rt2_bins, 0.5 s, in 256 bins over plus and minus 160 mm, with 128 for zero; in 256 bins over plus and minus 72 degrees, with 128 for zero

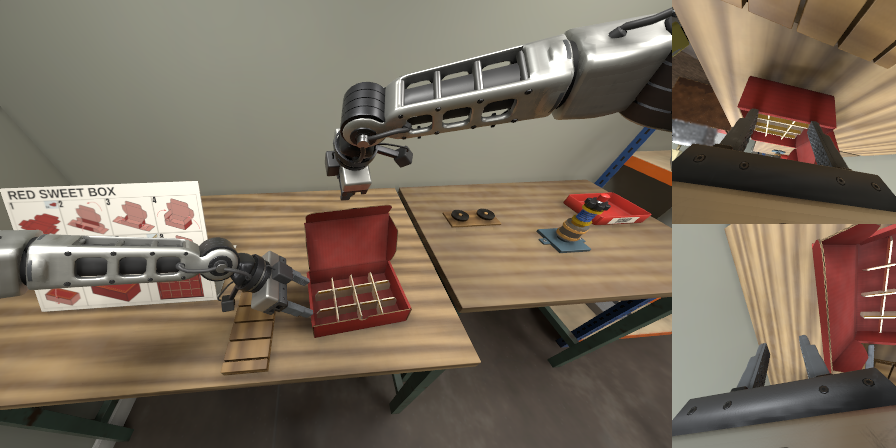R 544 -74 269, 54 4 -84, -84 -5 -54, 42. L 398 31 75, 4 -64 -77, 100 7 -1, 70. Base. Head -6 42. Camera 123 -9 535, 74 -8 -67, -11 -99 0

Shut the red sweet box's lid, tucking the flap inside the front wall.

0 123 140 128 128 128 128 157 128 128 128 128 128 128 93 128 128 128 128 128
